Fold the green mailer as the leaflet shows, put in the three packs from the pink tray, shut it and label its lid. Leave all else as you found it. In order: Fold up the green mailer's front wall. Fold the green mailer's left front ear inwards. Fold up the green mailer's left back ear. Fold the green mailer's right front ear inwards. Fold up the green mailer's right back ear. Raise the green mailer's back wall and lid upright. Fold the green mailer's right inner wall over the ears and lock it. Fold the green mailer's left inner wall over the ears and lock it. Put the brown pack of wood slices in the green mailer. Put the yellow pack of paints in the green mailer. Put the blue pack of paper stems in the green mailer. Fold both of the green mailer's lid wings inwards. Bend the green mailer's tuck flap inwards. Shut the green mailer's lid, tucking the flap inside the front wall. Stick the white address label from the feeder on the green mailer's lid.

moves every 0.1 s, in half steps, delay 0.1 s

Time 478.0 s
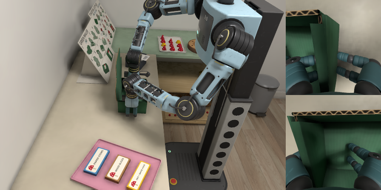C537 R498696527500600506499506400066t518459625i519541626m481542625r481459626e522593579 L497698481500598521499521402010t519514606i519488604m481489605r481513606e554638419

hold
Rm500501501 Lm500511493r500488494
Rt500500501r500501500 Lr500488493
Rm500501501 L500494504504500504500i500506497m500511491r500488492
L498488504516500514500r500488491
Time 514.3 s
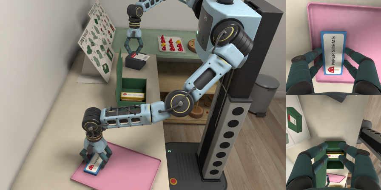C537 R496649557500598482600500497025t519479631i519521631m481521631r481479631e553574614 L465695400500600500595500469049t519533631i519467631m481467631r481533631e539622406

L502466500
L502436502500502500500
L512412514500510500500
L524408530500520500500
L538420550500532500500
L550436566500542498500
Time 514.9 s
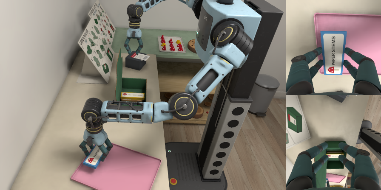C537 R496649557500598482600500497025t519479631i519521631m481521631r481479631e553574614 L466683402500600500594500465049t519533631i519467631m481467631r481533631e543622402

L556450578502548498500
L560456582502552498500
L560468584502552498500
L560480582500552498500
L560492584500552498500
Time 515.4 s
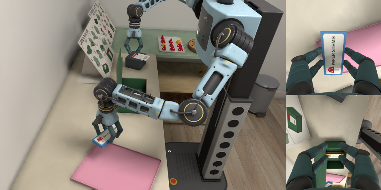C537 R496649557500598482600500497025t519479631i519521631m481521631r481479631e553574614 L476672417499600500577500437049t519533631i519467631m481467631r481533631e550625398

L560496584502552498500
L560498584502552498500
L560496584502552498500
L560496582500552498500
L560496582500552500500
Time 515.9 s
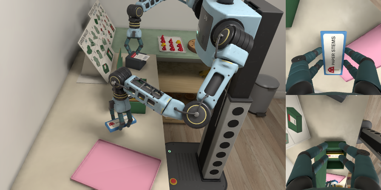C537 R496649557500598482600500497025t519479631i519521631m481521631r481479631e553574614 L488671434500600500549500413049t519533631i519467631m481467631r481533631e554628398

L560498582500552500500
L560498582502552500500
L558498584502552498500
L556496586502550498500
L539498602500536498500
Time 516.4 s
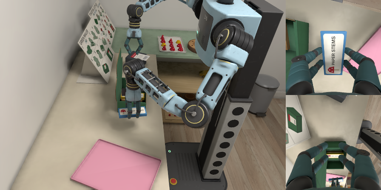C537 R496649557500598482600500497025t519479631i519521631m481521631r481479631e553574614 L499670452499600499514500401049t519533631i519467631m481467631r481533631e555630400

L521500620500522498500
L505502638
L499504646
L497504648
L495504646502500502500
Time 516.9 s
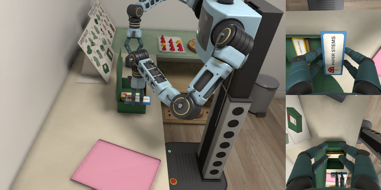C537 R496649557500598482600500497025t519479631i519521631m481521631r481479631e553574614 L504671476501600499497499400049t519533631i519467631m481467631r481533631e547633416

L485510644
L477516634
L480514594
L490508550
hold
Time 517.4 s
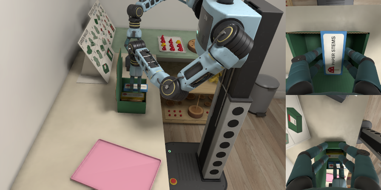C537 R496649558500598482600500497025t519479631i519521631m481521631r481479631e553574614 L501673505501600499497499400049t519533631i519467631m481467631r481533631e540630441

hold
hold
hold
hold
hold
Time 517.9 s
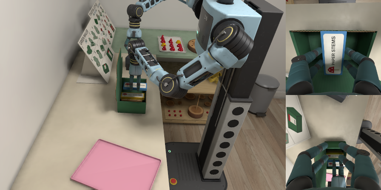C537 R496649557500598482600500497025t519479631i519521631m481521631r481479631e553574614 L500674507500600500497500400049t519533631i519467631m481467631r481533631e540630442

L500500498
hold
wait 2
L490506498
L480514498
L480524498
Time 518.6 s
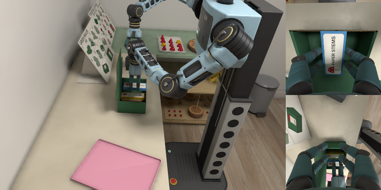C537 R496649557500598482600500497025t519479631i519521631m481521631r481479631e553574614 L500674507500600500497500400049t519533631i519467631m481467631r481533631e540630442

L488532498
L498546498
L502554498
L502554498
L502544498t500494499i500510498m500510498r500490498
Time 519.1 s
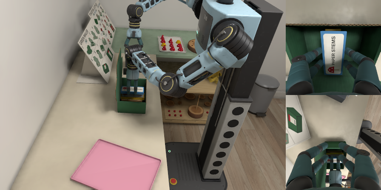C537 R496649557500598482600500497025t519479631i519521631m481521631r481479631e553574614 L497682507500600499497499400049t519533631i519467631m481467631r481533631e540630444

L502528498t500498500i500503500m500503500r500497500
Lt500501500i500499500m500499500r500501500
Lt500503500i500497500m500497500r500503500
L502502498t500505500i500495500m500495500r500505500
Lt500505500i500495500m500495500r500505500
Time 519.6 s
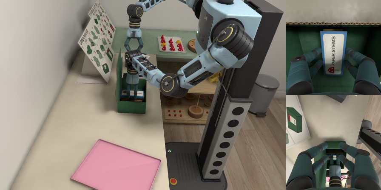C537 R496649557500598482600500497025t519479631i519521631m481521631r481479631e553574614 L497688507500600500497500400053t519535631i519465631m481465631r481535631e541630444

hold
Lt500501500i500498500m500498500r500502500
L502494498
L502470498
L504442496
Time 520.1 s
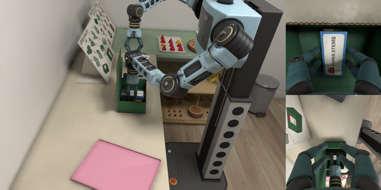C537 R496649557500598482600500497025t519479631i519521631m481521631r481479631e553574614 L497687507500600500497500400062t519539631i519461631m481461631r481539631e541630444

L508424488
L512424480
L510446480
hold
hold
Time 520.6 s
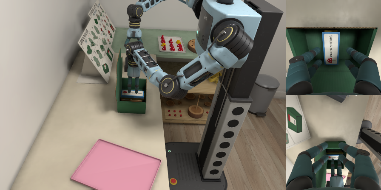C537 R496649557500598482600500497025t519479631i519521631m481521631r481479631e553574614 L498675505500600500497500400062t519539631i519461631m481461631r481539631e540630441

hold
hold
L506486454t500488500i500512500m500512500r500488500
L512476410
L515476370t500488500i500512500m500512500r500488500
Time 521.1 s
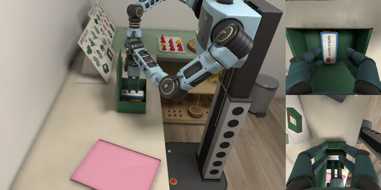C537 R496649558500598482600500497025t519479631i519521631m481521631r481479631e553574614 L498673502500600500497500400051t519533631i519466631m481466631r481534631e539630440

L515484356t500496500i500505500m500505500r500495500
L511492350t500496499i500507499m500507499r500493499
L511494356500502498500t500495500i500505500m500505500r500495500e543500392
L507492386500514500500i500505500m500505500r500495500
L502486422500526502500t500497500i500505499m500505499r500495499
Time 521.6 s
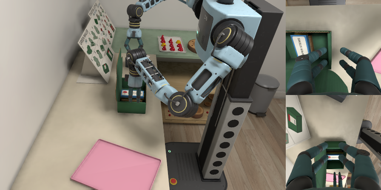C537 R496649557500598482600500497025t519479631i519521631m481521631r481479631e553574614 L500670473500600501497501400030t519523631i519477631m481477631r481523631e546632416

L498480456502538502500t500500501i500501500m500501500r500499500
L494478476502546504500t500499500r500499500
L492476484504550504500
L494476488504550504500
L494476486504550504500
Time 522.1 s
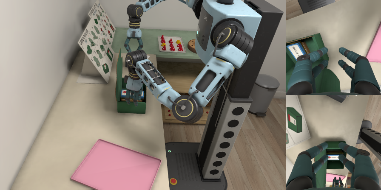C537 R496649557500598482600500497025t519479631i519521631m481521631r481479631e553574614 L499666465498600503468502405026t519521631i519479631m481479631r481521631e548629406

L494476486504550504500
L492476488504550504500
L492476488504550504500
L494476488504550504500
L494474488506550504500
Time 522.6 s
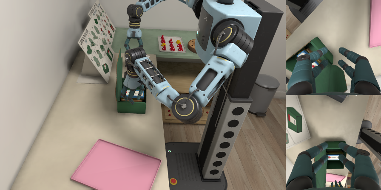C537 R496649557500598482600500497025t519479631i519521631m481521631r481479631e553574614 L498661463497600507437503423026t519521631i519479631m481479631r481521631e546625401

L494476486506550504500
L492476486506550504500
L492476486504550504500
L492476488504550504500
L492474488504550506500
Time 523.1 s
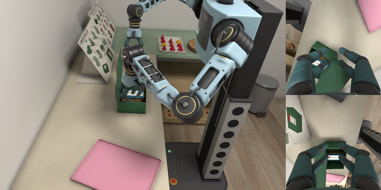C537 R496649557500598482600500497025t519479631i519521631m481521631r481479631e553574614 L496656460497599512413504450026t519521631i519479631m481479631r481521631e545620397

L494476488506550504500
L494474488506550504500
L494476488504550504500
L492476488504550506500
L492476488504548504500
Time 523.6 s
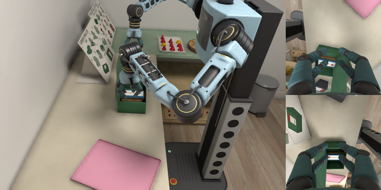C537 R496649557500598482600500497025t519479631i519521631m481521631r481479631e553574614 L494652458499599516401502484026t519521631i519479631m481479631r481521631e544616394

L496482490504534504500
hold
L502496498
hold
hold
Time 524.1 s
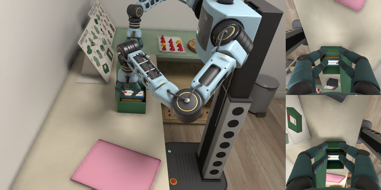C537 R496649557500598482600500497025t519479631i519521631m481521631r481479631e553574614 L493649457500598518400500503026t519521631i519479631m481479631r481521631e543614392

R502498500
R502490500e496486498 L502490500e498496506
R502474500e496470498 L502474500e498480506
R502454498e498456498 L502454500e498462504
R502438498e500448500 L502438498e496448504
R502434498e500444500 L502434498e496442502
R502436500e498442500 L502436498e496442502
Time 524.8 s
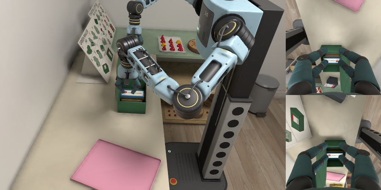C537 R496643557500598482600500497025t519479631i519521631m481521631r481479631e553568614 L493643457500598518400500503026t519521631i519479631m481479631r481521631e543609393

R502444500e498444498 L502444500e498444502
R502450500e496446498 L502452500e500446502
R502462498e494452498 L502464500e502454502
hold
hold
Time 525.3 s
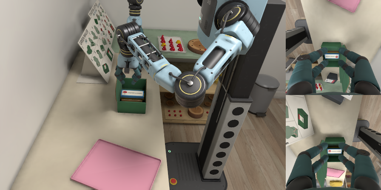C537 R496631557500598482600500497025t519479631i519521631m481521631r481479631e553557614 L493631457500598518400500503026t519521631i519479631m481479631r481521631e543598393

hold
R502498500 L502498498
hold
hold
R474514478498500502500 L476516522502500500500
R444530456496500502500 L446532546504500500500
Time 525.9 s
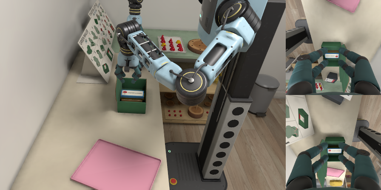C537 R496631557500598482600500497025t519479631i519521631m481521631r481479631e553555614 L493631457500598518400500503026t519521631i519479631m481479631r481521631e543596393

R418544438 L422546566504500500500
R412546436494500502500 L416548568506500502500
R436534452 L440536550504500502500
hold
hold
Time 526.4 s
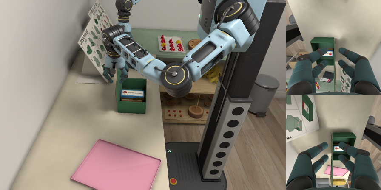C537 R481639547500598479600500498025t519479631i519521631m481521631r481479631e538557604 L479639468501598520400501503026t519521631i519479631m481479631r481521631e535598405

Lt500501500
hold
hold
hold
hold
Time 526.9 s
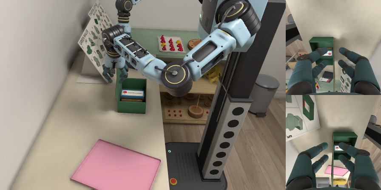C537 R481639546499598479600501497025t519479631i519521631m481521631r481479631e537557603 L479639469500598521400500503027t519521631i519479631m481479631r481521631e534598407

R500500500 L502498500
L502498498
hold
R502498498
hold
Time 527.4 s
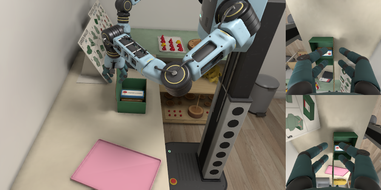C537 R481639546499598479600501497025t519479631i519521631m481521631r481479631e537558603 L478639469500598521400500503027t519521631i519479631m481479631r481521631e534598407

hold
hold
R502534492t500504501i500496501m500495500r500506500e484508486 L504534506t500495500i500505500m500505500r500496500
R502566484e474520476 L504566514
R502578482t500504500i500496500m500495500r500506500 L504578516t500495500m500505500r500496500
R502564484i500497499m500497499r500504499 L502566512t500498500m500502500
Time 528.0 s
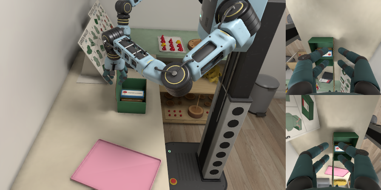C537 R481643545499598479600501497020t519482631i519518631m481518631r481482631e535559602 L479643470500598521400500503020t519518631i519482631m481482631r481518631e535600407

R502548488t500508497i500488496m500488496r500512496 L502548508t500495499i500508498m500508498r500492498
R504540492t500503499i500495498m500495498r500505498 L504540508t500498500i500503500m500502500r500497500
R504526494t500507498i500489496m500489496r500511496 L504526504t500494498i500508497m500509497r500492497
Rt500499501i500501501m500501501r500500501 Lt500501501i500499501m500499501r500502501
Rt500497502i500505503m500505503r500493503 Lt500501501r500502501
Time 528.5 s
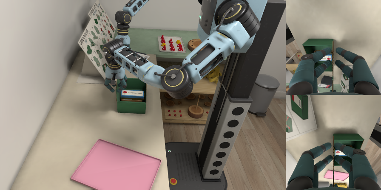C537 R481654543499598479600501497005t519489629i519509629m481509629r481492629e532563598 L479655472500598521400500503009t519513630i519488630m481488630r481512630e536603410

Rt500501502m500506503r500494503 Lt500497501i500501502m500501502r500499502
Rr500497502 Li500503501m500503501
Rt500505500r500499500 Lt500495500i500505500m500505500r500496500
Rt500506500i500501500 Lt500495500i500505500m500506500r500495500
Rt500502499i500498499m500498499r500503499 Lt500495500i500505500m500506500r500495500
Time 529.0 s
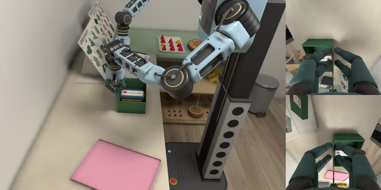C537 R481655543499598479600501497007t519490631i519514631m481514631r481487632e532564598 L478655472500598521400500503003t519509631i519490631m481490631r481510631e536604410

Rt500505498i500490497m500490497r500510497 Lt500500499i500501500m500501500r500495500
Rt500510495i500481492m500481492r500519492 Lt500493496i500511494m500511494r500491495
Rt500515491i500474486m500475486r500526485 Lt500486493i500521488m500522488r500481489
R504498498500502500500t500516491i500476486m500477487 L504498500500496502500t500481489i500528482m500529481r500474482
R510498498500514502500t500515491m500478487 L510498500500484502500i500527483m500528482r500474483
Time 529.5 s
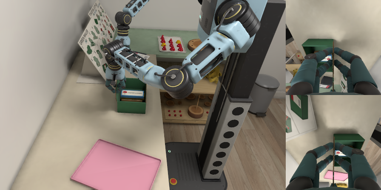C537 R481655543499598479600501497000t519495630i519509630m481508629r481494629e532564598 L478655472500598521400500503000t519507631i519493631m481493631r481507631e536604410

R516498496500530502500 L516498500500468504500t500482490r500475484
R520500496500542504500 L520498502502458504500
R522498494498548504500 L522498502502452504500
R524500494498548504500e510492510 L524500504502452504500
R522500492498548504500e508492508 L522500506502452504500
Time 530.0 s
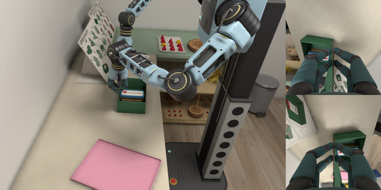C537 R483655542493598480597502478000t519495630i519508630m481507629r481494629e534563600 L481655472494598520402497482000t519506630i519493631m481493631r481506630e540606408

R522500490498548502500e504492504 L522500506502452504500
R520500488498548504500 L522500508504450502500
R520500488498550504500 L522500508504450502500
R520500488496550504500 L520500510504450504500
R520502488496550504500 L520500512504452504500
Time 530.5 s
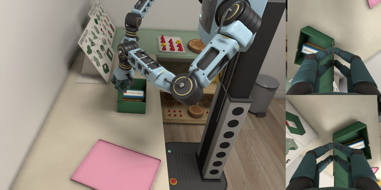C537 R487655541483597483584505446000t519495630i519508629m481507629r481494629e536561602 L485656473485597518414496450000t519506630i519493631m481493631r481506630e545608407

R520502486496548504500 L520500512504452506500
R520502484496548506500 L520502512504452506500
R520502484496548506500 L520502514506452506500
R518502484494548508500 L520502514506452508500
R518504484494548508500 L520502516506452508500
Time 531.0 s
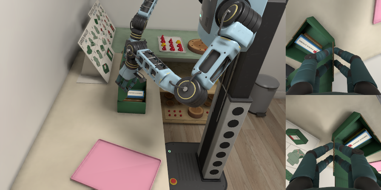C537 R490656539475596487560505420000t519495629i519508629m481507629r481494629e537564603 L488656476476596514436495424000t519506630i519493631m481493631r481506630e549612409

R518504482494548508500e492518490 L520504516506452508500
R518506482494548510500 L520504516506452510500
R518506482494546512500 L520506516508452512500
R520508482492544514500 L522506516510454516500
R520510482492544516500 L522508516510456518500t500483491
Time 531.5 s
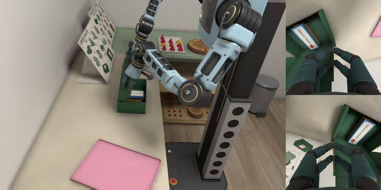C537 R493657536466594494530505405000t519495629i519508629m481507629r481494629e536568602 L491657478466594508466495406000t519506630i519493631m481494631r481507630e554617412

R520510482490544518500 L522510516510456518500
R520512482490544520500 L522510516510458520500
R522514484492540522500 L522514514510460522500
R526522490494528530500 L526520510508472530500
R532530494498514540500e504550484 L532528506506486540500
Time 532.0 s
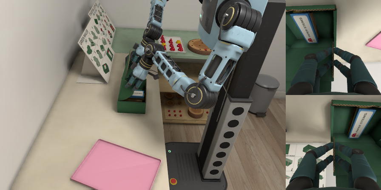C537 R497659533453588501499500400000t519495629i519508629m481507629r481494629e536576599 L495659481453588501496500400000t519506630i519493631m481494631r481506630e561621416

R536536498500504546500 L536534500504496546500
R536540498500500548500 L538538500502500550500
R534542498500500548500 L534540500502500550500
R530544498502500550500 L532544500502500550500
R528546498502500550500 L530546500502500548500
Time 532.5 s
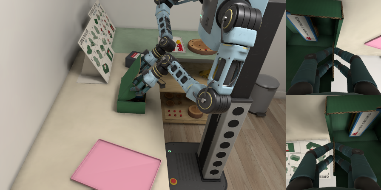C537 R503665532429570503493497400000t519495629i519508629m481507629r481494629e538587596 L501665482429570500503503400000t519506630i519493631m481494631r481506630e572623412

R526544498502498546500r500521488e532576466 L528544500500502546500
R520532498500498532500e530556478 L520532500500502532500
R514516500500498518500 L514516500500502518500
L506506500
hold
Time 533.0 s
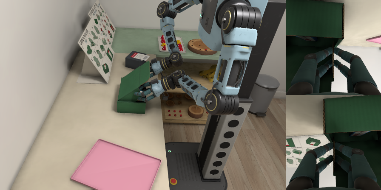C537 R507672532412547503494496400000t519495629i519508629m481507629r481494629e543600590 L505672482412548501501504400000t519506630i519493631m481494631r481507630e578624412

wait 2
Lt500492496i500514493m500515492r500486493
Lt500501500i500501500m500501500r500501500
Lt500502500i500498500m500498500r500502500
Lt500503500i500496500m500496500r500504500
R502500498 Lt500505500i500494500m500493500r500505500
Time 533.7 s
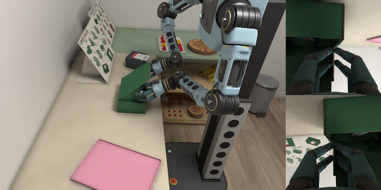C537 R507672532412547503495496400000t519495629i519508629m481507629r481494629e543600590 L505672482412547501501504400001t519509631i519492631m481492631r481509631e578624412

Lt500505500r500505500
Lt500504500m500496500r500503500
Lt500502500r500501500
L522488496t500507500i500494500m500495500r500505500
L558468492t500504500
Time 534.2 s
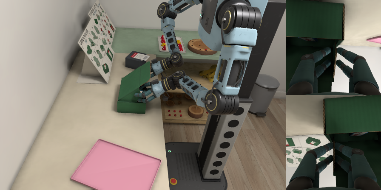C537 R507672532412547503495496400000t519495629i519508629m481507629r481494629e543600590 L505672482412547501501504400013t519516631i519486631m481486631r481514631e578624412

L582454488496502500500t500504500i500494500m500494500r500506500
L580450484488506502500t500502500i500496500
L558458488476510502500
L536464500466514504500
L522470512460518504500
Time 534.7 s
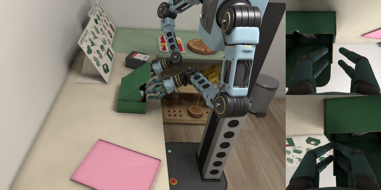C537 R507672532412547503495496400000t519495629i519508629m481507629r481494629e543600590 L518664480412547501497496400025t519521631i519479631m481479631r481521631e584622407

R500500500 L516470520458520504500
L512472522456520504500
L512472522456520504500
L512472522456522504500
L514472522456522504500
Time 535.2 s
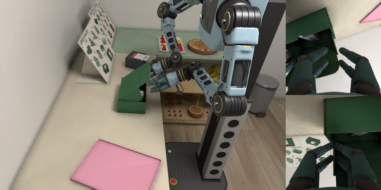C537 R507672532412547503495496400000t519495629i519508629m481507629r481494629e543600590 L521658484411545499484466407026t519521631i519479631m481479631r481521631e584623409

L514472522456522504500
L514472522456520504500
L512472524458520504500
L508476524458520504500r500501500
L504478524456520504500
